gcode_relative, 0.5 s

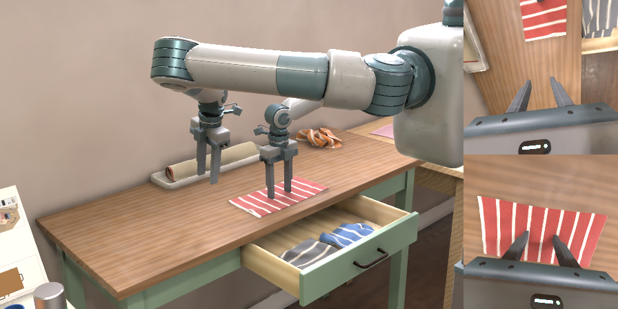R 609 21 876, 0 0 -100, -2 -100 0, 65. L 622 301 1012, 17 0 -98, -98 1 -17, 50. Base. Camera -589 1182 1622, 73 -59 -34, -64 -77 -4

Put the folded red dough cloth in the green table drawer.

T1 G91 G1 X-0.7 Y-0.3 Z-3.9 A0.0 B0.0 C0.0 S52.1
